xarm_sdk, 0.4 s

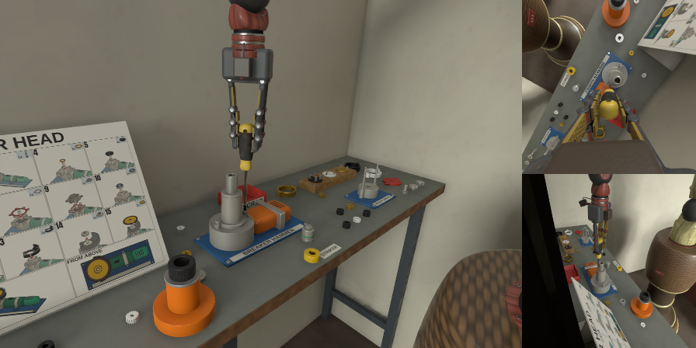R 584 -146 233, 0 1 -100, 94 34 0, 31. Camera 212 401 411, 49 -80 -36, -85 -53 3
arm.set_servo_cartesian([584.4, -145.5, 233.4, -179.9, -0.5, 110.2])
arm.set_gripper_position(199)

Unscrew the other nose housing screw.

arm.set_servo_cartesian([583.4, -145.9, 229.9, -180.2, -0.2, 130.7])
arm.set_gripper_position(140)
